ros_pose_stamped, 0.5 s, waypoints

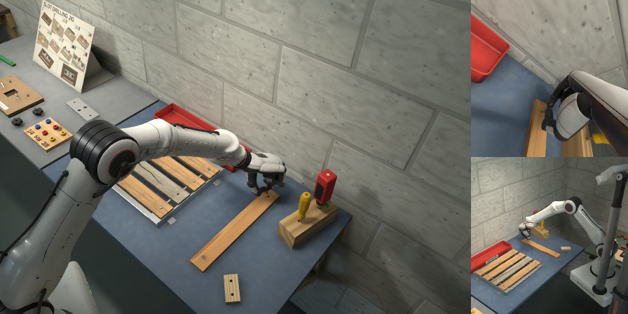R 801 148 901, 8 -28 -96, 100 1 8, 0, tips 24 53 155, 26 77 157, 9 63 91, -15 61 80, -31 59 73. Base. Camera 251 -463 1875, 39 59 -71, 84 -54 2
pose: {position: {x: 0.8012, y: 0.1485, z: 0.9008}, orientation: {x: 0.700, y: 0.699, z: -0.070, w: 0.128}}
gripper: {position: 0.0000}
thumb: {thumb_x: 0.0244, thumb_y: 0.0527, thumb_z: 0.1547}
index: {index_x: 0.0265, index_y: 0.0774, index_z: 0.1569}
middle: {middle_x: 0.0087, middle_y: 0.0632, middle_z: 0.0908}
ring: {ring_x: -0.0146, ring_y: 0.0609, ring_z: 0.0805}
little: {little_x: -0.0311, little_y: 0.0587, little_z: 0.0732}
base: {forward: 0.0000, left: 0.0000, turn_left: 0.000}

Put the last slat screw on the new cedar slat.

pose: {position: {x: 0.8028, y: 0.1464, z: 0.8915}, orientation: {x: 0.700, y: 0.699, z: -0.070, w: 0.128}}
gripper: {position: 0.0005}
thumb: {thumb_x: 0.0246, thumb_y: 0.0569, thumb_z: 0.1527}
index: {index_x: 0.0267, index_y: 0.0729, index_z: 0.1542}
middle: {middle_x: 0.0087, middle_y: 0.0632, middle_z: 0.0905}
ring: {ring_x: -0.0148, ring_y: 0.0611, ring_z: 0.0804}
little: {little_x: -0.0306, little_y: 0.0593, little_z: 0.0724}
